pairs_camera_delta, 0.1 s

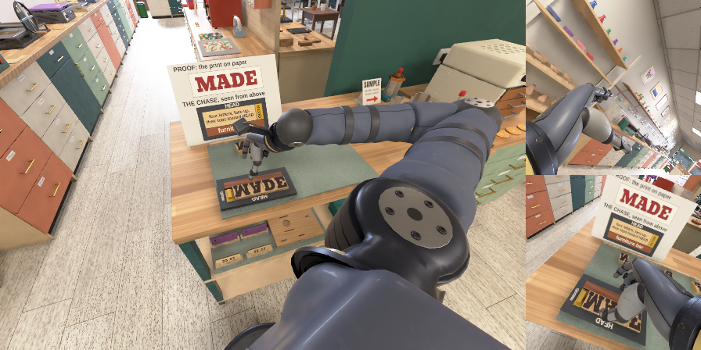R -43 -29 589, -33 71 63, -26 -71 66, 47, tips 15 4 123, 15 89 124, 6 43 74, -10 41 66, -22 39 60. L -529 119 192, -41 -75 52, 84 -9 54, 96, tips 15 12 123, 21 -106 124, 4 -106 125, -13 -107 122, -28 -104 102. Base. Head -49 47. Camera 542, 0 -68 -73

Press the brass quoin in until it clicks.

done
